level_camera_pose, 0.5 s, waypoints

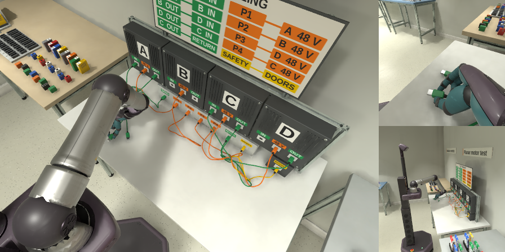R -350 928 571, -23 82 -52, -92 0 40, 5, tips 15 32 124, 16 58 126, 6 44 63, -10 41 57, -22 40 52. Base. Camera 1760, 2 83 56, 100 -3 0
R413732393477582448408500540005t500500500i500500500m500500500r500500500l500500500 B500500500

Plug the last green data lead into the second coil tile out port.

R421721394462582458426500567000t502511497i501487496m500500499r500502498l500501499
